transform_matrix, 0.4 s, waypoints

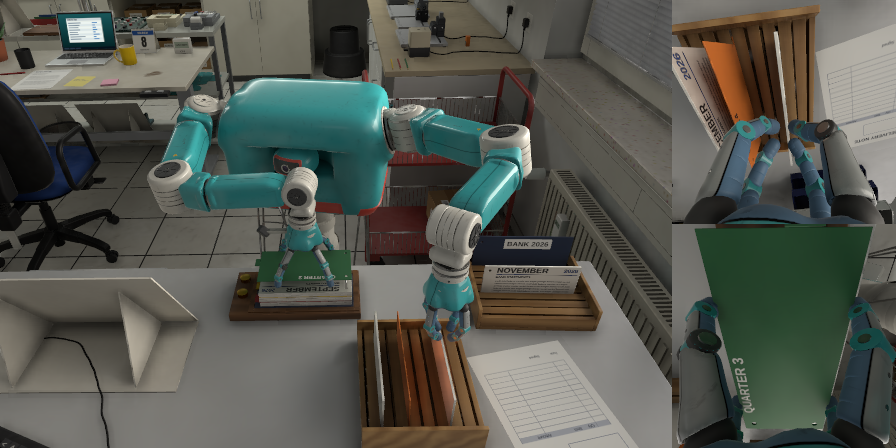R 375 71 840, 0 -1 -100, -83 56 0, 126, tips 0 -81 117, 81 0 118, 0 82 117, -81 0 117. L 580 381 906, 6 3 -100, -76 65 -3, 18, tips 0 16 123, 16 0 123, 0 -16 123, -16 0 123. Base. Camera 1230 325 1583, -80 -17 -57, -19 98 -2
right matrix: -0.562 -0.827 -0.004 0.375 -0.827 0.563 -0.007 0.071 0.007 -0.001 -1.000 0.840; gripper: 0.126; thumb: 0.000 -0.081 0.117; index: 0.081 0.000 0.118; middle: 0.000 0.082 0.117; ring: -0.081 0.000 0.117
left matrix: -0.647 -0.760 0.062 0.580 -0.760 0.650 0.029 0.381 -0.062 -0.029 -0.998 0.906; gripper: 0.018; thumb: 0.000 0.016 0.123; index: 0.016 0.000 0.123; middle: 0.000 -0.016 0.123; ring: -0.016 0.000 0.123
base: 0.000 0.000 0.000

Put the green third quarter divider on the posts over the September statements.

right matrix: -0.562 -0.827 -0.003 0.374 -0.827 0.562 -0.007 0.071 0.007 -0.001 -1.000 0.840; thumb: 0.000 -0.071 0.122; index: 0.064 -0.003 0.125; middle: 0.000 0.072 0.122; ring: -0.067 -0.003 0.123
left matrix: -0.559 -0.829 0.006 0.585 -0.829 0.559 -0.001 0.386 -0.003 -0.005 -1.000 0.882; gripper: 0.017; thumb: 0.000 0.015 0.123; index: 0.015 0.000 0.123
